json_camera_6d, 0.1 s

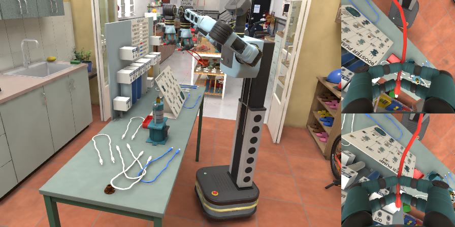R -9 -442 1693, -2 92 40, 43 37 -83, 0, tips 19 -7 106, 19 7 107, -19 11 107, -19 -11 107. L 79 -362 1516, -3 92 39, 50 36 -79, 0, tips 19 13 107, 19 -1 107, -19 -11 107, -19 11 108. Base. Camera 722, 3 -92 -40
{"right": {"position": [-0.009, -0.442, 1.693], "rotation": [0.904, -0.150, 0.399, 0.426, 0.369, -0.826], "gripper": 0.000, "thumb": [0.019, -0.007, 0.106], "index": [0.019, 0.007, 0.107], "middle": [-0.019, 0.011, 0.107], "ring": [-0.019, -0.011, 0.107]}, "left": {"position": [0.079, -0.362, 1.516], "rotation": [0.867, -0.170, 0.469, 0.498, 0.357, -0.790], "gripper": 0.000, "thumb": [0.019, 0.013, 0.107], "index": [0.019, -0.001, 0.107], "middle": [-0.019, -0.011, 0.107], "ring": [-0.019, 0.011, 0.108]}, "base": [0.000, 0.000, 0.000]}

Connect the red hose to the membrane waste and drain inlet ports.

{"right": {"position": [-0.011, -0.440, 1.692], "rotation": [0.904, -0.153, 0.398, 0.426, 0.369, -0.826], "gripper": 0.000, "thumb": [0.019, 0.005, 0.097], "index": [0.019, -0.010, 0.090], "middle": [-0.019, -0.007, 0.091], "ring": [-0.019, 0.007, 0.091]}, "left": {"position": [0.078, -0.361, 1.516], "rotation": [0.867, -0.173, 0.467, 0.498, 0.356, -0.791], "gripper": 0.000, "thumb": [0.019, 0.001, 0.097], "index": [0.019, 0.015, 0.089], "middle": [-0.019, 0.006, 0.091], "ring": [-0.019, -0.008, 0.090]}, "base": [0.001, 0.000, -0.004]}
